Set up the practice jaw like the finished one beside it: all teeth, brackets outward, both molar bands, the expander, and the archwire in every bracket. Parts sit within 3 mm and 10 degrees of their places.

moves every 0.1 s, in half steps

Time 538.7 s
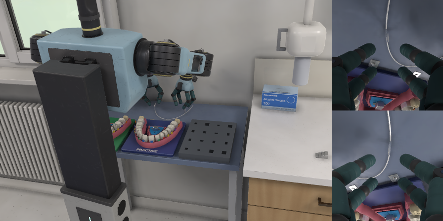C530 R500714626482598492578509438030t518477631i519523631m481523631r481478631e519633558 L465713634511598485598492518030t519523631i519477631m481477631r481523631e396626611

hold
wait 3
L501498498
R500498496
L501498498
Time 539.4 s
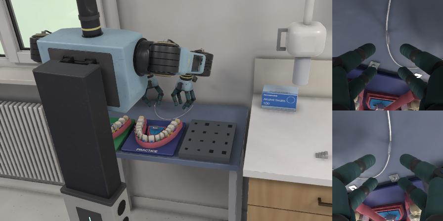C530 R500714625482598492578509438030t518477631i519523631m481523631r481478631e519634558 L464713634511598485598491518030t519523631i519477631m481477631r481523631e396626611

hold
hold
R498504495t500504500i500496500m500496500r500504500 L501502496498498499500t500496501i500505500m500505500r500495500
R496510494501502498500 L502510494
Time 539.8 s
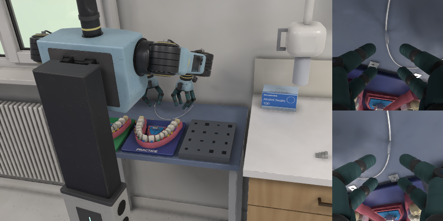C530 R500714625482598492578509438027t518479631i519522631m481521631r481479631e519634558 L465713634512598485598491518027t519522631i519478631m481478631r481521631e396626611

R497524492i500496500 L502524494t500496500i500505500m500505500r500495500
R497532492501504498500t500504500i500496500m500496500r500504500 L503536493500498500500t500494500i500505500m500505500r500494500
R497532492t500504500i500496500m500496500 L502536494t500494500i500505500m500505500r500495500
R498524495i500496500r500504500 L500528496i500505500m500505500r500495500
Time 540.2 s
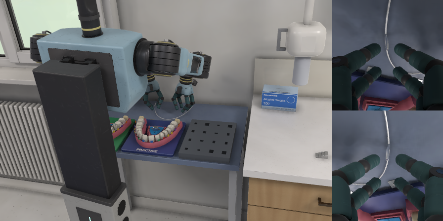C530 R499719625483598492577508437018t518484631i519517631m481517631r481483630e517635558 L465719634512598484598491519015t519515631i519484631m481484631r481515631e399629609

R497514497500500500500t500504500i500496500m500496500r500504500 Lt500494500i500505500m500505500r500495500
Rt500504500i500496500 Lt500494500i500505500m500505500r500495500
Ri500496501m500496501r500504501 Lt500494500i500505500m500505500r500495500
Rt500504500i500496500 Lt500494500i500505500m500505500r500495500
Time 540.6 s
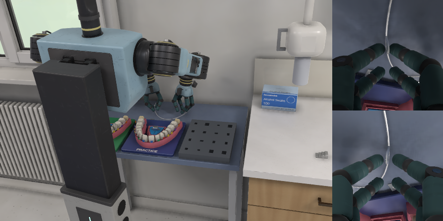C530 R499720625483598492577508436010t518487631i519514631m481514631r481486631e516636558 L465720633512598484598491519004t519509632i519489631m481489631r481510631e399631608

Rt500504500i500496500m500496500r500504500 Lt500495500i500505500m500505500r500494500
Ri500495500m500495500r500505500 Li500505500m500505500
Rt500504500i500495500m500495500r500505500 Lt500497499i500503499m500503499r500497499
Rt500504500i500495500m500495500r500505500 Lt500494497i500508496m500507496r500493496
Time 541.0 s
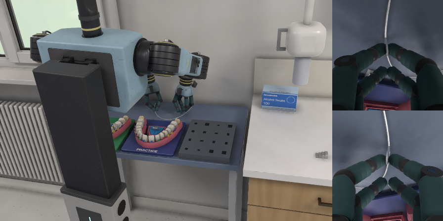C530 R499720625483598492577508437001t518492631i519509631m481508631r481492631e515636558 L465720633512598485598491519000t519505632i519492632m481493631r481506632e399631608

Rt500504500i500497500m500495500r500505500 Lt500494496i500509495m500508495r500492495
Rt500501499i500496498m500497498r500503498 Lt500494497i500508496m500508496r500492496
R500492496t500504498i500491496m500492496r500508496 L499494497t500495498m500507497
R498484493t500507496i500485492m500487493r500513493 L498484495
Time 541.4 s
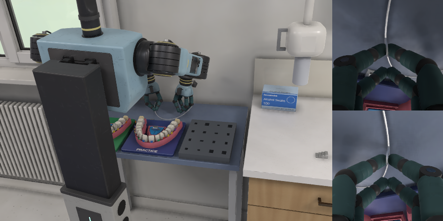C530 R499720625483598492577508437000t518493631i519507631m481506631r481494631e516636558 L465720633512598485598491519000t519504631i519493631m481493630r481505630e399631608

R496462483t500508496m500486493r500514493 L496462483
R490434464t500509496i500485493m500486493r500514493 L490434464
R480412435t500506498i500490496m500489495r500511495 L482412435t500495498i500509497m500508497r500492497
R471400401t500506497i500489495m500487494r500513494 L472400404t500494498i500511496m500510496r500490496e422428531
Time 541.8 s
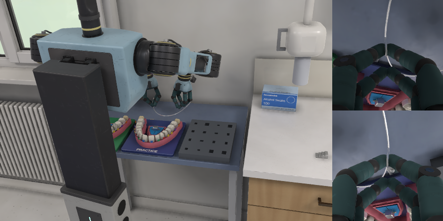C530 R497710619483598493577508437000t518495630i519505630m481506630r481494630e526633554 L464710628512598485598491519000t519503631i519492631m481493630r481505631e392625612

R463412373t500507497i500487494m500485493r500514493 L464412375498500499500t500494497i500513494m500511495r500489495
R458436356t500507496i500486493m500485492r500515492 L458436356t500493497i500515493m500513494r500487494
R455462348 L455464348t500492496i500516492m500514493r500486493
R453482346 L455482346t500491495i500517491m500516492r500484492
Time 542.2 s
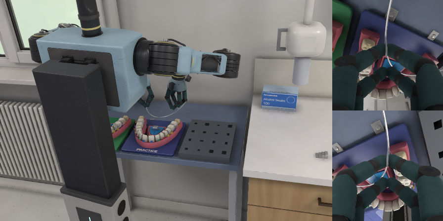C530 R491700596484598494577509437000t518495629i519505630m481505630r481494630e542629540 L457700605512598486598491520000t519503631i519494631m481494630r481505631e381616616

R453494348 L455494346i500516492
R454498350 L455498348
R458500362 L459502360e501506498
R463506381 L465506382
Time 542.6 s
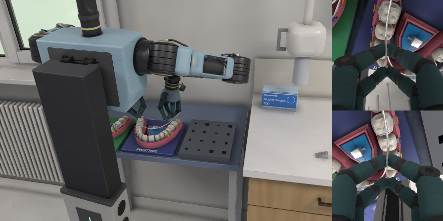C530 R484699573483598493577509437000t518495629i519505630m481505630r481494630e548629528 L450700582512598485598491520000t519503630i519494631m481494630r481505631e377616615

R472512410 L474512411
R481520444 L483518442
R488518470 L490518469t500493497i500514494m500513494r500487494
R492514486 Lt500496498i500509496m500508496r500492496
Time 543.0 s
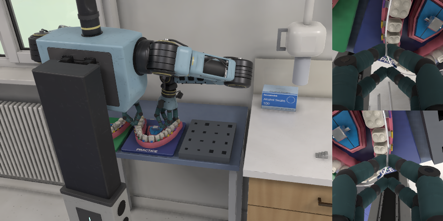C530 R481702564483598493577508437000t518495629i519505630m481505630r481494630e550630523 L447702573512598485598491520000t519503630i519493631m481494631r481505631e379618615

L498506495t500495498i500511495m500510496r500490495
R497502497 Lt500494497i500513494m500512495r500488494
Lt500493496i500515492m500514493r500487493
Lt500491496i500516491m500515492r500485492
Li500517491m500516492r500484492
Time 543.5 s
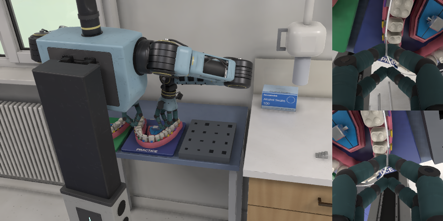C530 R481703563483598492577508437000t518495629i519505630m481505630r481494630e550630523 L447703572512598484598491520000t519503630i519494631m481494631r481505631e379619615

hold
Li500516492
R497498501497500501500 L499498497498500499500
R497498501496500500500 L500498500496500500500
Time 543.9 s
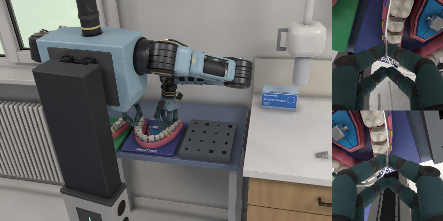C530 R481703563483598491577508436000t518495629i519505630m481505630r481494630e549630523 L447703572512598484598491520000t519503631i519494631m481494631r481505631e379619615

R500498504490500503500 L499498502490500503500
R500500506486498503500 L500500504486498503500
R500504506486498503500 L500506504486498503500
R500510504489498502500 L501512503489498502500t500495498i500512495m500511495r500489495
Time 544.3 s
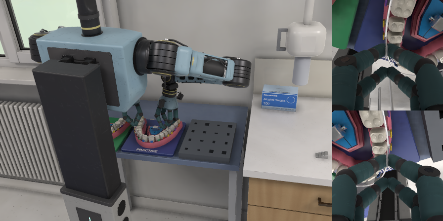C530 R481703564481597484577505436000t518495629i519505630m481505630r481494630e549631525 L447703573510597477598495521000t519503631i519494631m481494631r481505631e378619615

R499514502 L502516501t500497499i500508497m500507497r500493497
R498516499 L501516498
R499514497 L499512497i500509496
L499508497t500496498i500511495m500509496r500491496
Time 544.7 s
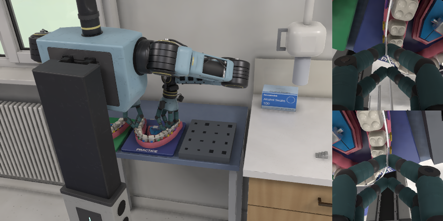C530 R481705564481597482577504437000t518495629i519505630m481505630r481494630e548632526 L447705573510596475598496521000t519503631i519493631m481494631r481505631e378621614

Lt500494497i500512494m500510495r500489495
Lt500497498i500509496m500507497r500493497
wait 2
R496500499
R496502499499500502500 L500502500500502500500
R496506499 L500504500
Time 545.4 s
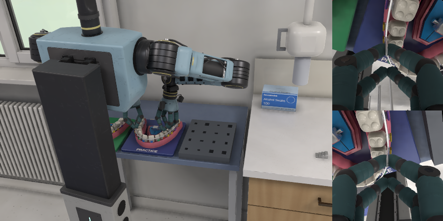C530 R481706564481597482577504437000t518495629i519505630m481505630r481494630e548632526 L447706573510596475598496521000t519504631i519493631m481493631r481505631e378621614

R498508499 L501508498t500495498i500510495m500509496r500491496
R498510499 L501510498t500494498i500512494m500511495r500489495
R498510499 L499510497t500493497i500513493m500512494r500488494
R496508499 L499508497500500500500t500492496i500515492m500514493r500486492
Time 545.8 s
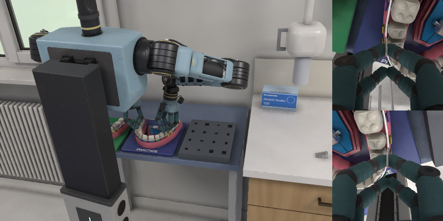C530 R481708564480596482577504437000t518495629i519505630m481505630r481494630e547633526 L448708573509596475598496521000t519503631i519494631m481494631r481505631e379622614

R496506499 L499506497t500492496i500516492m500515493r500485492
Lt500491496m500516492r500484492
Li500517491
hold
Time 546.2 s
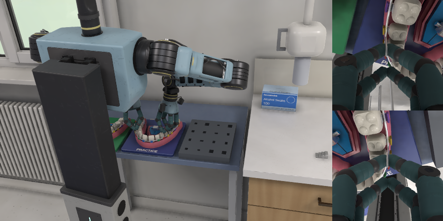C530 R481709564480596482577504436000t518495629i519505630m481505630r481494630e547633526 L447708573509596475598496521000t519503631i519494631m481494631r481505631e379622614

Lt500492496
R498498499
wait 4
R498500499t500505498i500490495m500489495r500511495 Lt500494497i500513494m500512494r500488494
Rt500502499i500497498m500496498r500504498 L499502497t500498499i500504498m500504498r500496498
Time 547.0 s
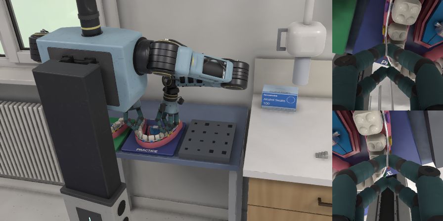C530 R481709564480596482577504437000t518495630i519505630m481506631r481494631e547633526 L447708573509596475598496521000t519503631i519494631m481494631r481505631e379622614

Rt500499500i500501500m500501500r500499500 Lt500501500i500499500m500499500r500501500
R498498499t500497500i500503500m500503500r500497500 L498498499t500503500i500497500m500497500r500503500
R498494499t500495500i500504500m500505500r500495500 L498494499t500505500i500495500m500495500r500505500
R498488499t500483501i500517500m500515500r500485500 L498488499t500519500i500483500m500485500r500515500
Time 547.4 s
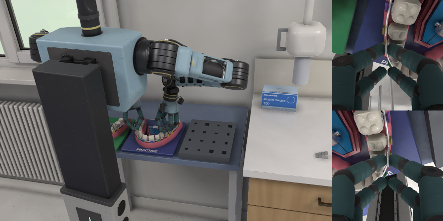C530 R481708564480596482577504437002t518491630i519509630m481509631r481491631e547633526 L447708573509596475598496521001t519507631i519490631m481490631r481509631e379622614

R499472497t500485501i500518500 L499472497t500519500i500481500r500515500
R499456497i500513500m500512500 L499456497t500514500i500489500
R499438497i500505500r500494500 L498438499t500505500
R501426496 L496426499i500501500e488458508
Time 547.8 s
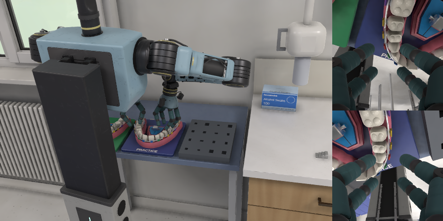C530 R481701564480596482577504437030t518477631i519523630m481522631r481478631e548631525 L447701573510596475598496521031t519523631i519476631m481478631r481522631e378619615

R508422497 L489422502e480454507
R517426494 L480426503r500501500e468456505
R529440492 L470442506e463462501
R534458489 L464458506e454476498
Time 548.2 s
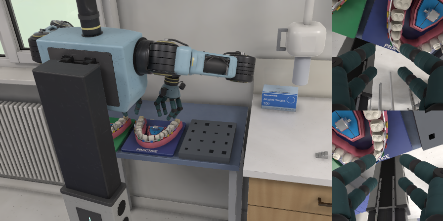C530 R485689564480596483577504437030t518477631i519523631m481523631r481477631e551626523 L444689574510596475598495521030t519523631i519477631m481477631r481523631e373612616

R534476489 L464476506e459486495
R530488490 L468488505e463494495
R520494493 L477496504e478496496
Le485496499
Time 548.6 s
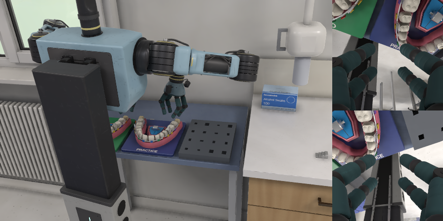C530 R489687562480596482577504437030t518477631i519523631m481523631r481477631e553623519 L440687575510596475598496521030t519523631i519477631m481477631r481523631e367610615

L494500500
R501500498
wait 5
R497500501 L498500499
hold
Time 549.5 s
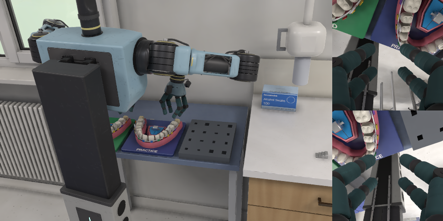C530 R490687562480596482577504437030t518477631i519523631m481523631r481477631e554623518 L439687575509596475598496521030t519523631i519477631m481477631r481523631e366610615

hold
hold
hold
hold
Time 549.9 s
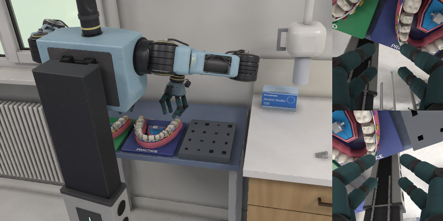C530 R490687562480596482577504437030t518477631i519523631m481523631r481477631e554623518 L439687576509596475598496521030t519523631i519477631m481477631r481523631e366610615

hold
hold
hold
hold
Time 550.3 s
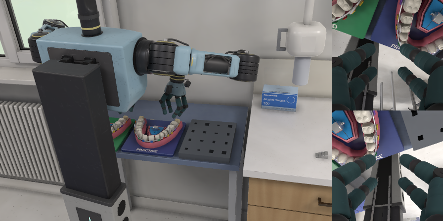C530 R490687562480596482577504437030t518477631i519523631m481523631r481477631e554623518 L439687576509596475598496521030t519523631i519477631m481477631r481523631e366610615

done
